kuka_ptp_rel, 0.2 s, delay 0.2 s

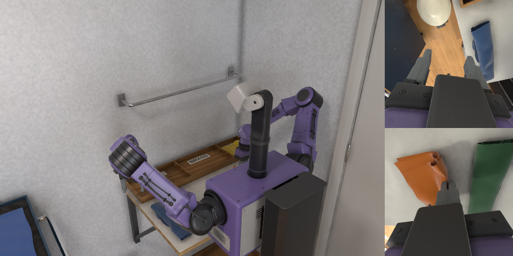R joints 156 40 6 123 -36 -53 37, 417 -284 50, -1 10 -100, 11 -99 -10, 2. L joints 157 33 16 106 -20 -75 16, 482 282 152, 0 0 -100, -49 -87 0, 64. Torso joints 678. Base. Camera -599 695 1001, 74 -50 -45, -57 -82 -3

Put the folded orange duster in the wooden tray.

R: PTP_REL {A1 -1.81, A2 0.40, A3 2.22, A4 -1.61, A5 -0.43, A6 -1.49, A7 -4.61}
R: GRIP(5.0)
L: PTP_REL {A1 -0.07, A2 -0.01, A3 0.02, A4 -0.07, A5 0.01, A6 -0.01, A7 -0.02}
